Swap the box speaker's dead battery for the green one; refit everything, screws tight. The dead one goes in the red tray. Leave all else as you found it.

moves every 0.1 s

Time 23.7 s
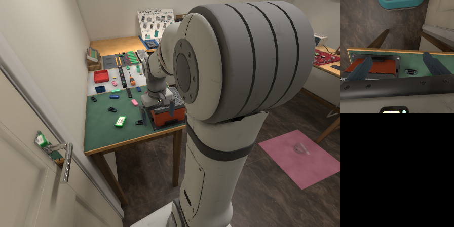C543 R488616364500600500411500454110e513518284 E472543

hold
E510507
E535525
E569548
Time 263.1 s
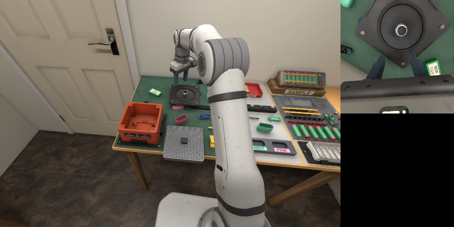C548 R512627419500600500424501435053e527547329 E508548

R446500497500487501500
R446499497500487501500
R448500498500488500500
R453500498500489500500
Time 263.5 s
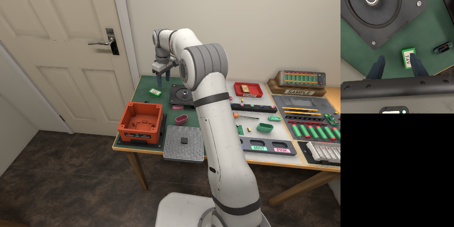C548 R490627418500600500437500422053e517551331 E508548

R465501498500492500500
R478502499500495500500
R489502500500497501500
hold
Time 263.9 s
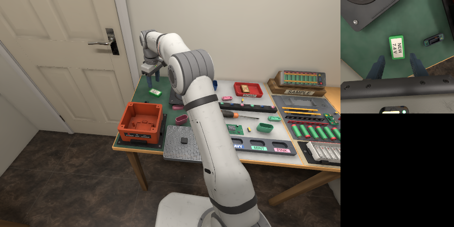C548 R479628418500600500444500417053e511555332 E508548

hold
hold
R501506499
R502513499500499500500
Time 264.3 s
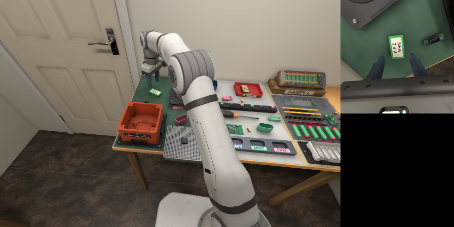C548 R479628418500600500445500417053e511555332 E508548

R502520499
R503524499500498500500
R502524499
R501521499
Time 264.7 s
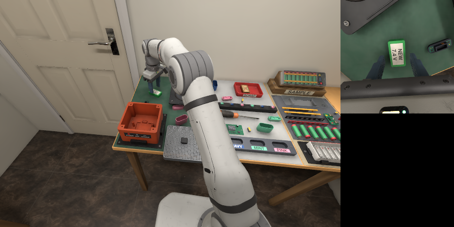C548 R480636417500600500446500416053e511556333 E508548

R500518500
R500515500
hold
R500502500
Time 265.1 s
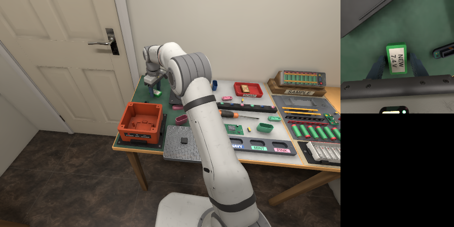C548 R480644417500600500446500416053e511558334 E508548

hold
R500500500500500500493
hold
hold
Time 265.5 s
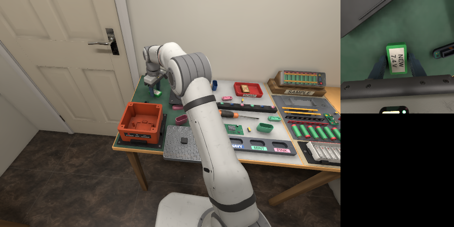C548 R480644417500600500446500416046e511558334 E508548

R500500499500500500493
hold
R500499500500500500493
hold
